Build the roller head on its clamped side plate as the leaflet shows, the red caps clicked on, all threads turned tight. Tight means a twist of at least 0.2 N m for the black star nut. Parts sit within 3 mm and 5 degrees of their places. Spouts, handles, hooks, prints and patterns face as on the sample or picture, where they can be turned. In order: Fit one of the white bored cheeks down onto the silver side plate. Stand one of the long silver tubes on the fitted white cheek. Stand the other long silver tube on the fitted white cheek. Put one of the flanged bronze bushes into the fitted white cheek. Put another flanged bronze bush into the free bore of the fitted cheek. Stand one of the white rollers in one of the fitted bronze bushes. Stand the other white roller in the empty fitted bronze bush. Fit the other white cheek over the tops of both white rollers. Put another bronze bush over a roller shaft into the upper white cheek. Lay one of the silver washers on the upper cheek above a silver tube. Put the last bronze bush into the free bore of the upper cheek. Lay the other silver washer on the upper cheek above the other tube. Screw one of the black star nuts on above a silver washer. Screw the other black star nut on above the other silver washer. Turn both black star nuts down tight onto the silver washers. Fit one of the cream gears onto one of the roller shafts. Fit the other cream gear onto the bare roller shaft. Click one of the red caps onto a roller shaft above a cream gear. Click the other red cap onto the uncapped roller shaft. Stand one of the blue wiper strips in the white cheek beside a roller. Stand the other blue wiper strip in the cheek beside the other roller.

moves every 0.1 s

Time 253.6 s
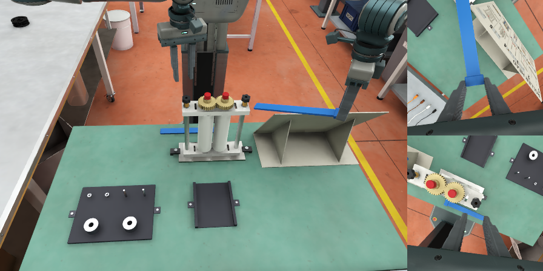C548 R483620425500600500406500465035e399547413 L598620389510599495547500588041e647535456

R498500501500501500500 L485474503495522491500
L485475503494522491500
L485476503493522492500
L484478503492522493500
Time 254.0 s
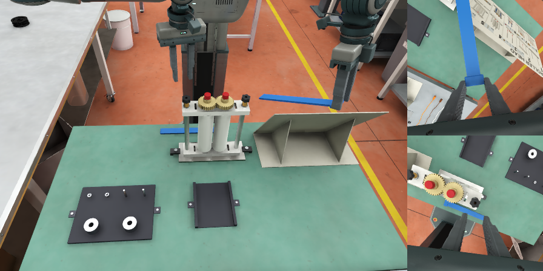C548 R483620425500600500406500467035e399547413 L593611390518597483570500571041e645530456

L484478503492522494500e499487505
L484479503492522494500
L484479503492522494500
L484480503491522494500
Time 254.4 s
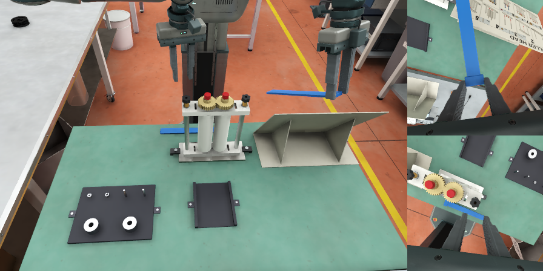C548 R483620425500600500406500467035e399547413 L588604391519593469586500552041e645526458

L483480503490522495500
L483480503490522496500
L482480503490522497500
L482479504490522497500
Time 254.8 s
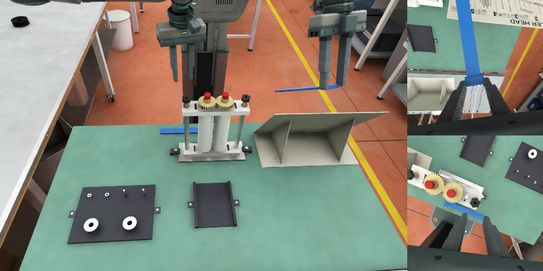C548 R483620425500600500406500467035e399547413 L583598392513588454596500528041e648525462

L481479504490522498500e509501515
L480480504489522499500e509501517
L479480504489522499500
L479481505489522500500
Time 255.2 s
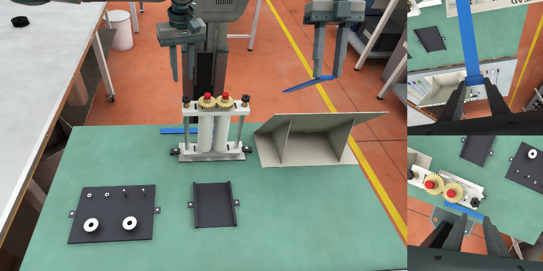C548 R483620425500600500406500467035e399547413 L576591393502582442600500504041e651525468

L478480506489522501500
L478481507489522501500
L477481507489522502500
L477481508490522502500
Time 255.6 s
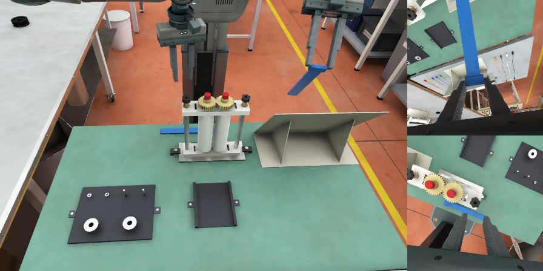C548 R483620425500600500406500467035e399547413 L570585395486574434598500479041e656529474

L476481509490522503500
L476481510490522504500e513514523
L475481510490523505500e512513523
L475481511490523506500e510513522
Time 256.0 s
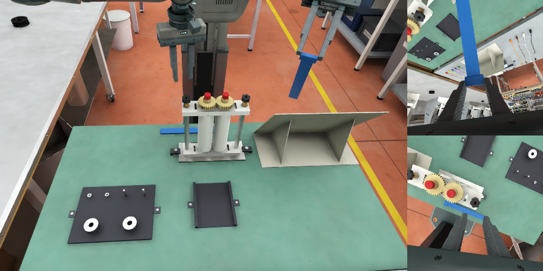C548 R483620425500600500406500467035e399547413 L563580397468566432591500458041e661533482

L474481512490522506500
L474482513491522506500
R499499501 L473483514491522507500
L473484515492523507500
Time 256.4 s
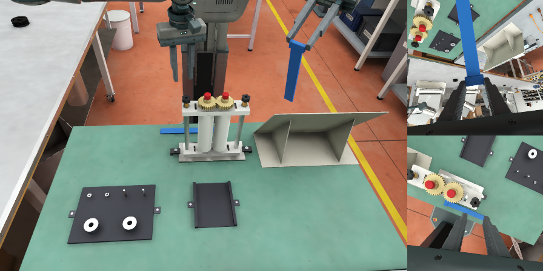C548 R483620425500600500406500467035e399547413 L555575401447556436577500437041e664537488

L472484517492523508500
L472485518493522508500
L472486519493522509500
L472488520494522509500
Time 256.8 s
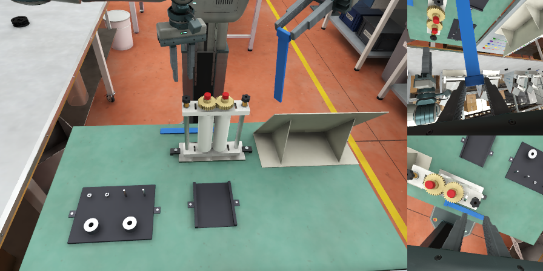C548 R483620425500600500406500467035e399547413 L545569407426545450556501417041e665541490

L472489520494522510500
L471491521494522510500
L471494522495522510500
L472497522496522510500
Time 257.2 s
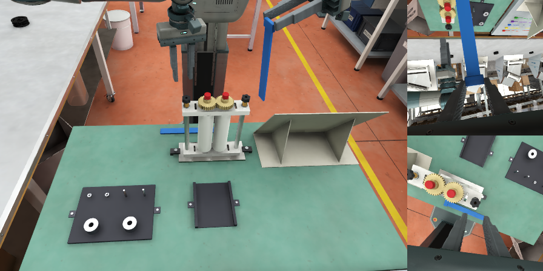C548 R483620425500600500406500467035e399547413 L537567414411533468534501406041e665547486

L474500522497520510500
L477501520497517509500
L481502517498514507500
L486502513498510505500
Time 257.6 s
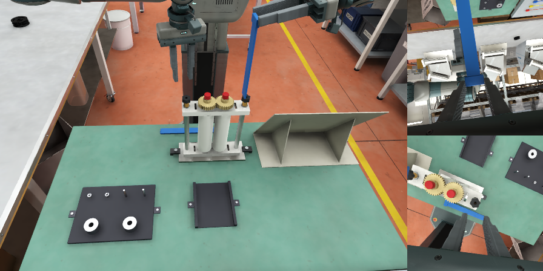C548 R483620425500600500406500467035e399547413 L530567420404523486514501401041e663557479

L490502509499507503500
hold
hold
hold
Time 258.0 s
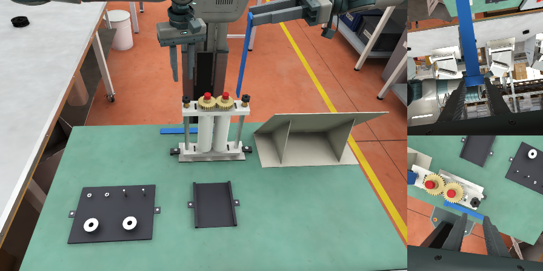C548 R483620425500600500406500467035e399547413 L528568422402520492508500400041e662560477

hold
hold
hold
L498500502
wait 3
L499503502
L499508502
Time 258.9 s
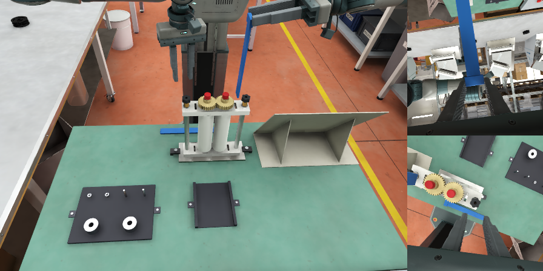C548 R483620425500600500406500467035e399547413 L527569422402520492508500400041e662560477

L499515502
L499521501e498509498
L498522501e499508498
L498521501499500499500
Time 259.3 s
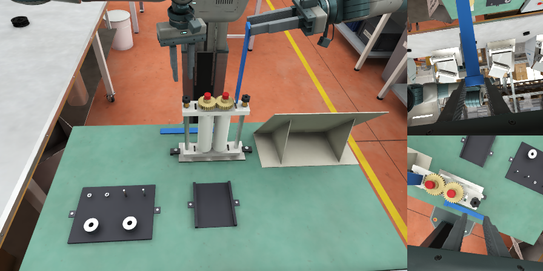C548 R483620425500600500406500467035e399547413 L527575422402520492508500400041e662563477

L498518502
L499515502
L499513502
L499510501
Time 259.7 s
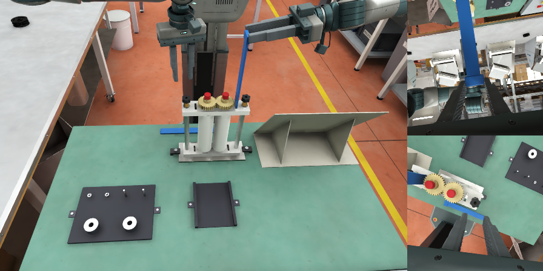C548 R483620425500600500406500467035e399547413 L527581422403521492508499400041e662565477

hold
hold
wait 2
L499504501
L499510501
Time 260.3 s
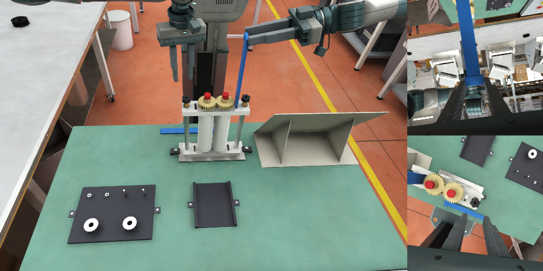C548 R483620425500600500406500467035e399547413 L527582422403521492508499400041e662566477

L499522501
L499532501
L499543501
L499550501
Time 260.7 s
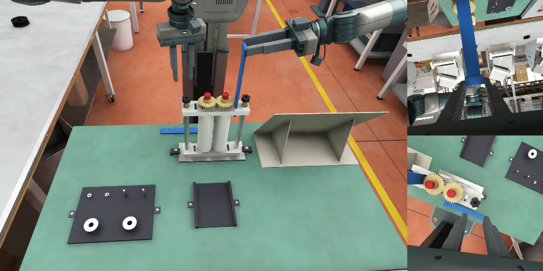C548 R483620425500600500406500467035e399547413 L527591422402521492508499400041e662572477

L499554501
L499555502e494528499
L499555502
L499555502
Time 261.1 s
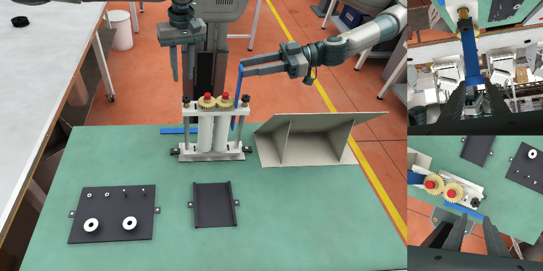C548 R483620425500600500406500467035e399547413 L527609422402521492508499400041e660581478

L499554501
L499552501
L499546501
L499538501
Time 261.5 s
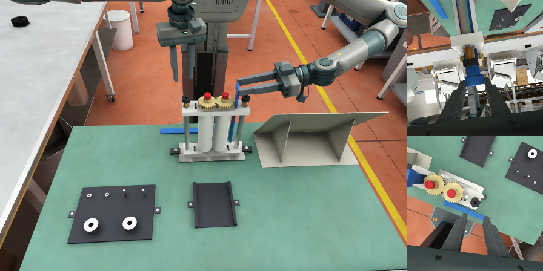C548 R483620425500600500406500467035e399547413 L527627422402521492508499400041e657592479

L499528501
L499518501
L499509501
hold
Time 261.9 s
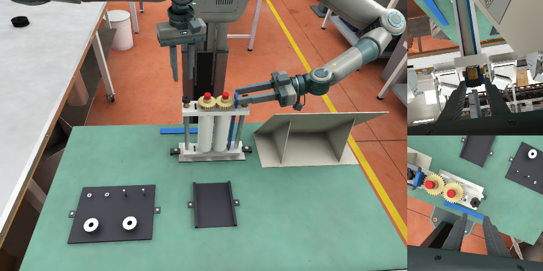C548 R483620425500600500406500467035e399547413 L527634422403521492508499400041e656596480

hold
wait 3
L499499500
hold
L499500500501501501500
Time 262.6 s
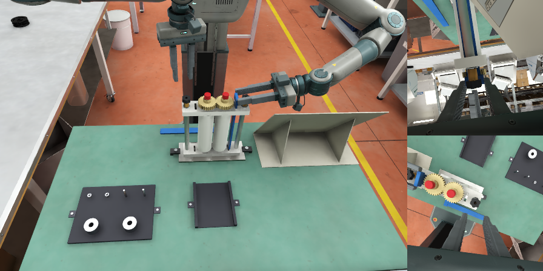C548 R483620425500600500406500467035e399547413 L527635422403521492508499400041e656596480

L499502501
L499505501
L499507501500500500500
L499507501
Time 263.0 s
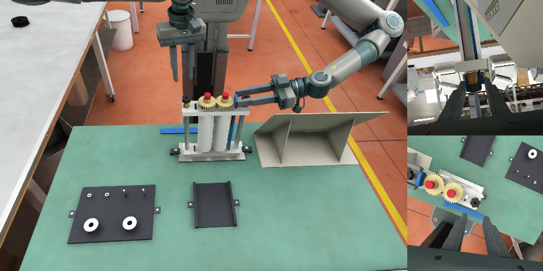C548 R483620425500600500406500467035e399547413 L527637422402520493507500400041e655598480

L499505501
hold
L499500501
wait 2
L499502501
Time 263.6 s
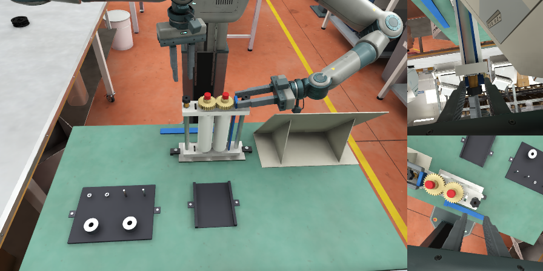C548 R483620425500600500406500467035e399547413 L527638422402520493507500400041e655599480

L499504501
L499506501
L499506501
hold
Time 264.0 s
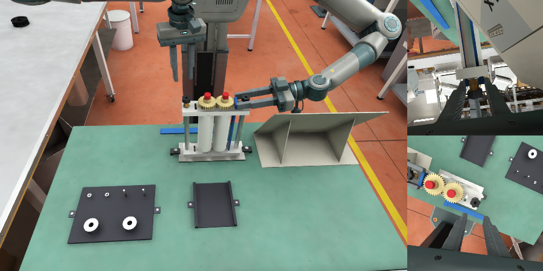C548 R483620425500600500406500467035e399547413 L527639422402520493507500400041e655600480

L499503501
Le499498496
hold
hold
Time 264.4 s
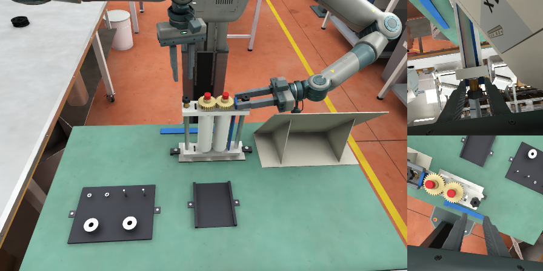C548 R483620425500600500406500467035e399547413 L527639422402520493507500400041e655599480

hold
hold
L499503501500500499513
hold
hold
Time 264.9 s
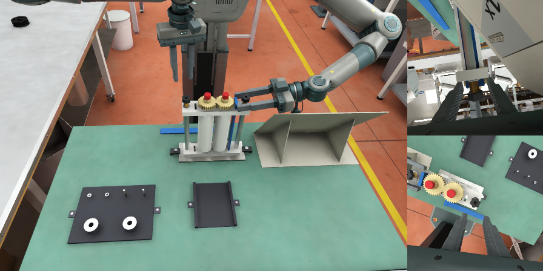C548 R483620425500600500406500467035e399547413 L527640422402520493507500400054e654599479

hold
L499496502
L499491502
L499482501
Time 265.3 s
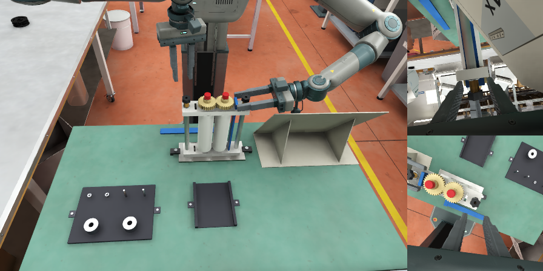C548 R483620425500600500406500467035e399547413 L527640422402521493507500400054e655599479

L500471501
R500501502 L500465501501502497500
R501502504500498500500 L500465502501506493500
R504506508501495500500 L500473502501509488500
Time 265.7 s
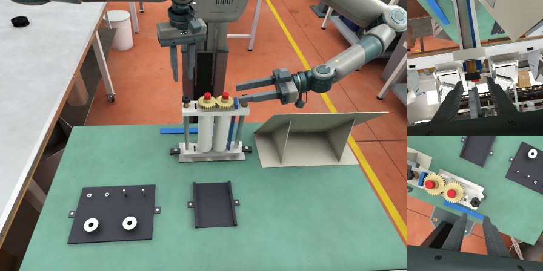C548 R483620425500600500406500467035e399547413 L527631422403522494507500400054e657591477

R508511512501491501500 L501484502500512485500
R513518517502486501500 L502492502499514482500
R517523522502482501500 L504497502499515481500
R520526526503479501500e534517487 L505498501498515480500e487461462
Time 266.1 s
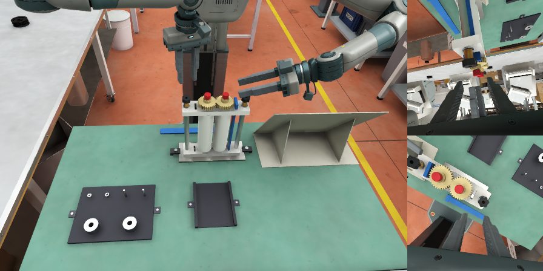C548 R487625429499600502411500454035e405551410 L528626423409540508491499400054e655579468

R521528528503477502500 L505498501497515480500e484464463
R521529528503477502500 L504496501496515480500e483463464
R522530528503477502500 L505495501496515480500
R522530527502477502530 L505494501495515480500
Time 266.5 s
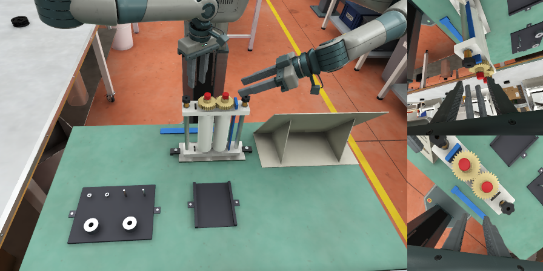C548 R493634437496600505424500435035e419557405 L530625423420557519476499403054e650567457

R522530526502477502500 L505495500494515481500
R521531524502477502500 L505496500493515481500
R522532522502477502500 L505497499493515482500
R522534519502476503500 L506497499492515482500
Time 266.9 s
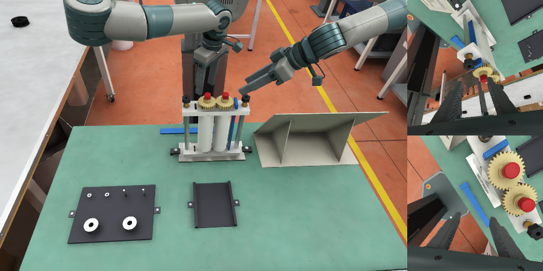C548 R502645445491599506446500416065e434565403 L532624422441576527458499409054e643557447

R522536516501476503500 L505496498491515482500
R522537514501477503500 L506496498490515482500
R522536512501477503500 L506496497490515483500
R522536509501477503500e539520506 L506495497489515483500
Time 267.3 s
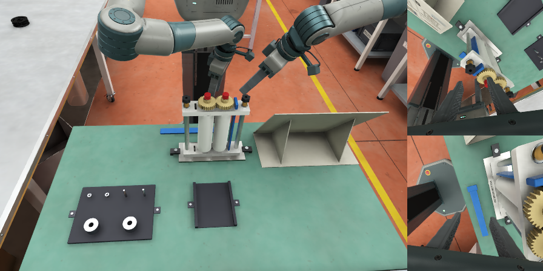C548 R510658450486599504470500405065e449574404 L534623421462589526443499418054e635548440

R521536508501477503500e538519508 L505495496489515484500e474471482
R520542506500479502500e534522509 L505495496488515484500
R517550505500481502500 L505494495487514485500
R512556503500485501500 L505494495487514486500
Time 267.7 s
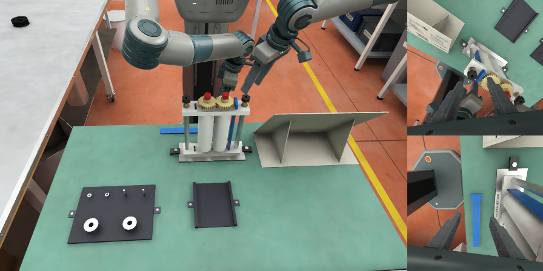C548 R517671452481598501495500400065e462581406 L536622419482597518429500429054e627538435

R508557502500489501500 L504494495487513487500
R504552502500493500500 L503495496488512489500
R501545501499495500500 L502495496490510491500
R500534501 L502496497492508493500
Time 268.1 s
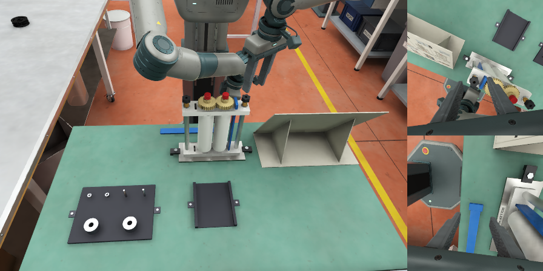C548 R519689452480598500505501400065e466593410 L538620418496600506420500440054e621532432

R500523501 L501497498495505495500
R500513501 L500498500497503497500
R499506501
L499499501
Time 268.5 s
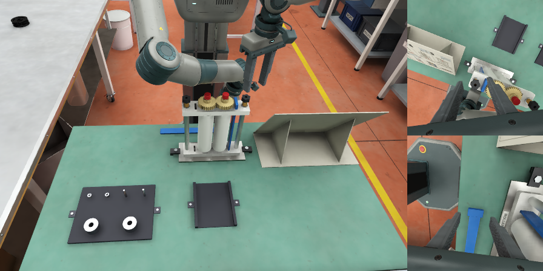C548 R519696452480598499507500400065e467597412 L538620417500600501417501444054e618530432

hold
hold
hold
R500499499 L499499500 B498500500
R500499496 L499499497 B496500500
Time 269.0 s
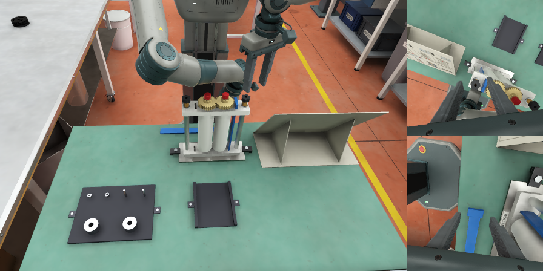C548 R519696452480598499507500400065e466597412 L539620417500600501417501444054e618530432

R500499493 L499499494 B493500500
R500499490 L500499491 B490500500
R500499487 L500499487 B487500500
R501499485 L500499485 B486500500
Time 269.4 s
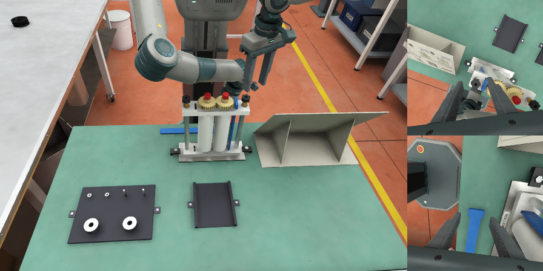C548 R519696452480598499507500400065e465596415 L538620417500600501417501444054e618530435

R501499483 L500499483e497501497 B485500500
R501500482 L501500482 B484500500
R501500482 L501500482 B485500500
R501499483 L501499484 B486500500
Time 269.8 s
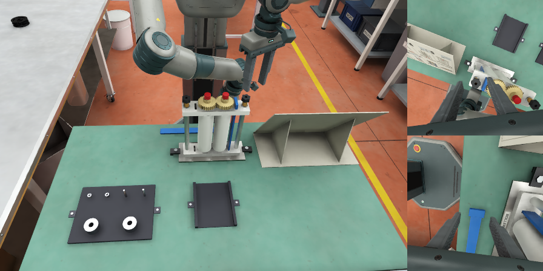C548 R519696453480598499507500400065e463594421 L538620418500600501417501444054e617531441

R501499485 L501499485 B488500500
R501499486 L501499487 B489500500
R501499490 L500499490 B492500500
R500499494 L499499494 B495500500
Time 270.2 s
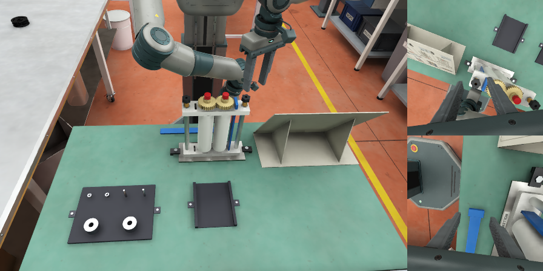C548 R519696452480598499507500400065e462593425 L538620418500600501417501444054e616531445

L499499497
hold
hold
hold
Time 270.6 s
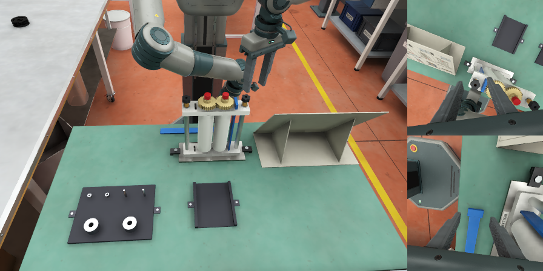C548 R519696452480598499507500400065e462593425 L538620417500600501417501444054e615532445

R499499501
hold
hold
hold
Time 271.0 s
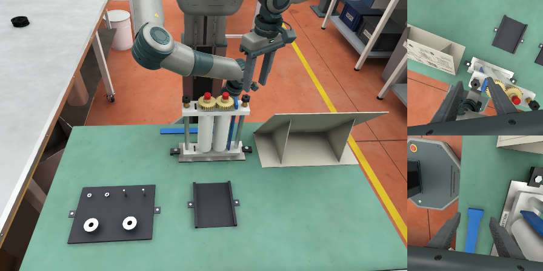C548 R519696452480598499507500400065e462593425 L538620417500600501417500444054e615532445

R500503500
R501507501
R501514501
R501520501500499500500
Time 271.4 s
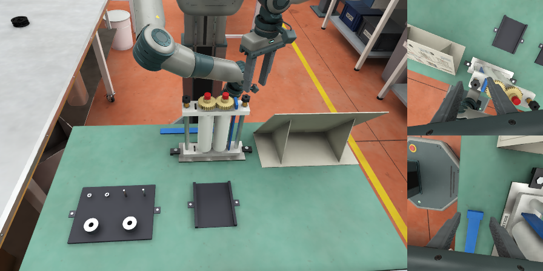C548 R520699452480598499507500400065e462594425 L538620417500600501417501444054e615532445

R501523501
R500522501
R500516500
R499511501
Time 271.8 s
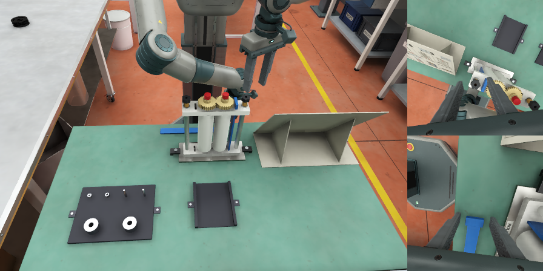C548 R520706452480598499507500400065e463599428 L538620417500600501417501444054e615532445

hold
R499502501
hold
R499500500500500500460
